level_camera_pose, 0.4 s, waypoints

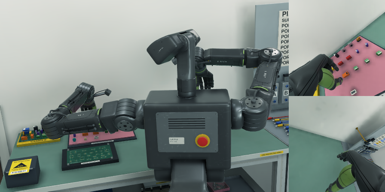R 226 506 1597, 0 100 0, 40 0 92, 96, tips 15 -12 123, 21 106 124, 4 106 125, -13 107 122, -28 104 102. L -303 655 1700, 1 100 -1, 17 -1 -99, 11, tips 15 -28 125, 15 -65 126, 6 -43 75, -10 -40 66, -21 -39 60. Base. Camera 1559, -2 30 95, 100 7 0
R556627649500600500540500592096t500500500i500500500m500500500r500500500l500500500 L424664675501600499517499401011t500500500i500500500m500500500r500500500l500500500 B500500500

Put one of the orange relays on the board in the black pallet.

L425677677500600499517499402012i500499500
